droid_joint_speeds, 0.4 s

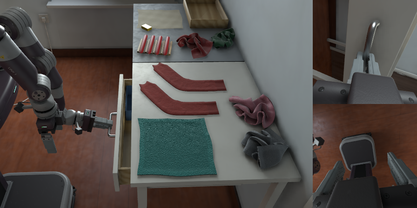R joints -14 4 36 118 0 22 14, 328 -125 251, 0 0 -100, 0 -100 0, 94. L joints -18 59 85 40 17 -77 91, 482 124 49, 95 0 -30, 30 0 95, 12. Torso joints 676. Base. Camera 623 -796 1015, 6 74 -67, 100 -6 2

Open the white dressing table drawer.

[0.00, 0.00, 0.00, 0.00, 0.00, 0.00, 0.00, 0.00, -0.16, -0.04, 0.17, 0.08, 0.14, -0.19, 0.09, 1.00, 0.000, 0.000, 0.000, 0.000]
